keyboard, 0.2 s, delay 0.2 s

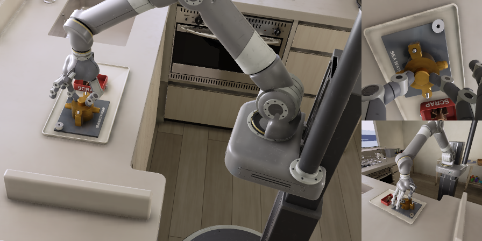R -214 1064 1282, -1 100 1, -92 -1 39, 24, tips 0 -25 175, 30 95 176, 0 23 177, -30 95 177. Camera 1150, 7 66 75, 99 -11 0

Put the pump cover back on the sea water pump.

> f1 z10 thumb 0 -3 0 middle 0 4 1
